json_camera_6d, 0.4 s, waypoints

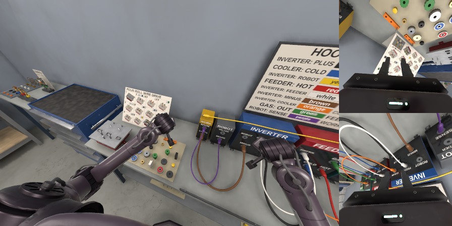R 444 180 512, 55 32 77, -51 -61 61, 31. L -38 70 646, -9 14 99, -95 28 -12, 31. Base. Camera 1608, 0 -75 -66
{"right": {"position": [0.444, 0.180, 0.512], "rotation": [-0.663, 0.728, 0.175, -0.506, -0.608, 0.612], "gripper": 0.031}, "left": {"position": [-0.038, 0.070, 0.646], "rotation": [0.292, 0.950, -0.109, -0.952, 0.278, -0.125], "gripper": 0.031}, "base": [0.000, 0.000, 0.000]}

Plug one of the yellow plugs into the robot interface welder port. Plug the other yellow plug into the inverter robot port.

{"right": {"position": [0.443, 0.180, 0.512], "rotation": [-0.663, 0.728, 0.175, -0.506, -0.608, 0.612], "gripper": 0.031}, "left": {"position": [-0.040, 0.071, 0.646], "rotation": [0.292, 0.950, -0.108, -0.952, 0.278, -0.124], "gripper": 0.031}, "base": [0.004, -0.043, -0.014]}
